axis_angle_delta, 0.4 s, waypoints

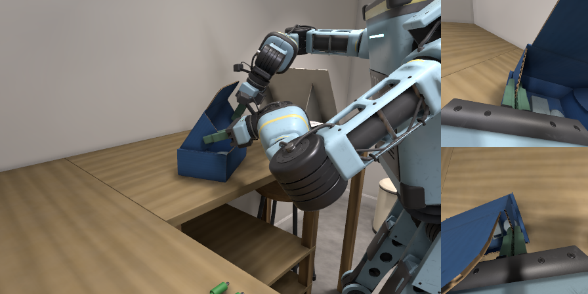R 484 -125 141, 49 -6 -87, -18 -98 -4, 2. L 519 66 119, 94 -5 -33, -3 -100 6, 3. Base. Camera 274 882 359, 24 -92 -30, -97 -25 0

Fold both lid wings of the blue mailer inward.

right position: -0.6 -0.2 -0.8; rotation: -0.27 -0.90 0.35 4.1; gripper: 0.4
left position: -0.4 -0.1 -0.6; rotation: 0.07 -0.97 -0.25 6.1; gripper: 0.4
base: 0.0 -0.1 0.0
